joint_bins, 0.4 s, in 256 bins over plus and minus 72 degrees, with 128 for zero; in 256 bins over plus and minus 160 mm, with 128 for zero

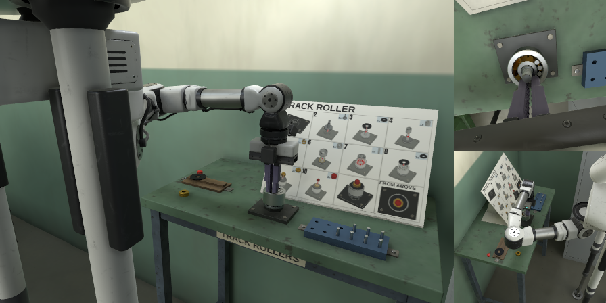R joints -38 94 83 127 83 93 87, 585 -164 79, 1 -1 -100, 7 -100 1, 6. Torso joints 619. Base. Camera -85 -439 387, 82 50 -29, 52 -85 0

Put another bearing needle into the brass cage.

128 128 128 128 128 128 128 48 128 128 128 128
